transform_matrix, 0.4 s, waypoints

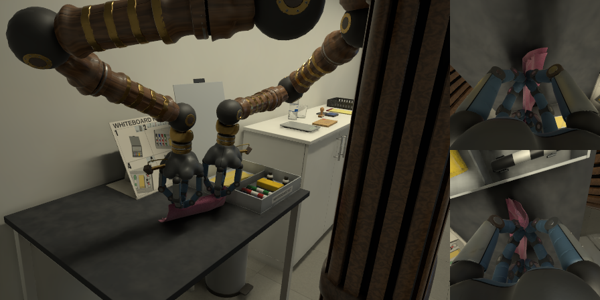R 418 -45 79, 6 3 -100, -49 87 0, 7, tips 0 -13 174, 10 3 172, -1 13 174, -11 -2 173. L 458 98 77, 4 -6 -100, 87 49 1, 7, tips 0 14 174, 10 -2 171, 0 -13 173, -11 2 173. Base. Camera -204 799 560, 56 -78 -30, -80 -60 6
right matrix: -0.867 -0.494 0.063 0.418 -0.493 0.869 0.030 -0.045 -0.069 -0.004 -0.998 0.079; gripper: 0.007; thumb: 0.000 -0.013 0.174; index: 0.010 0.003 0.172; middle: -0.001 0.013 0.174; ring: -0.011 -0.002 0.173
left matrix: -0.492 0.870 0.040 0.458 0.868 0.493 -0.055 0.098 -0.068 0.008 -0.998 0.077; gripper: 0.007; thumb: 0.000 0.014 0.174; index: 0.010 -0.002 0.171; middle: 0.000 -0.013 0.173; ring: -0.011 0.002 0.173
base: 0.000 0.000 0.000

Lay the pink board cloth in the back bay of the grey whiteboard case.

right matrix: -0.850 -0.524 0.048 0.460 -0.523 0.852 0.028 -0.065 -0.056 -0.002 -0.998 0.133; gripper: 0.000; thumb: 0.000 -0.002 0.168; index: -0.006 0.000 0.163; middle: 0.000 -0.006 0.162; ring: 0.006 0.000 0.162
left matrix: -0.522 0.852 0.033 0.495 0.851 0.523 -0.051 0.083 -0.061 0.002 -0.998 0.132; gripper: 0.000; thumb: 0.000 0.004 0.168; index: -0.003 0.000 0.163; middle: 0.000 0.003 0.163; ring: 0.004 0.000 0.163
